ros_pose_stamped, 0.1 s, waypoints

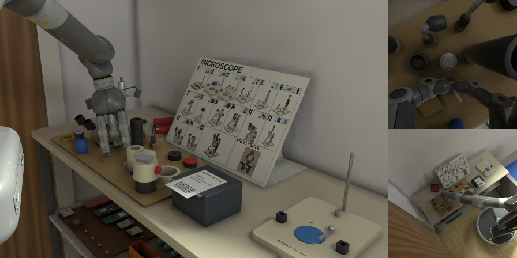R 401 585 27, 16 -13 -98, -19 -98 10, 4, tips 0 -16 158, 30 126 156, 0 12 160, -30 122 160. Base. Camera 225 -547 473, 33 88 -34, 94 -35 1
pose: {position: {x: 0.4007, y: 0.5849, z: 0.0265}, orientation: {x: 0.991, y: -0.090, z: 0.084, w: 0.057}}
gripper: {position: 0.0045}
thumb: {thumb_x: 0.0000, thumb_y: -0.0161, thumb_z: 0.1576}
index: {index_x: 0.0303, index_y: 0.1259, index_z: 0.1557}
middle: {middle_x: 0.0000, middle_y: 0.0117, middle_z: 0.1595}
ring: {ring_x: -0.0303, ring_y: 0.1219, ring_z: 0.1596}
base: {forward: 0.0000, left: 0.0000, turn_left: 0.000}

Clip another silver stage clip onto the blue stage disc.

pose: {position: {x: 0.4007, y: 0.5849, z: 0.1165}, orientation: {x: 0.990, y: -0.095, z: 0.083, w: 0.057}}
gripper: {position: 0.0000}
thumb: {thumb_x: 0.0000, thumb_y: -0.0044, thumb_z: 0.1505}
index: {index_x: 0.0303, index_y: 0.1266, index_z: 0.1558}
middle: {middle_x: 0.0000, middle_y: -0.0072, middle_z: 0.1481}
ring: {ring_x: -0.0303, ring_y: 0.1225, ring_z: 0.1592}
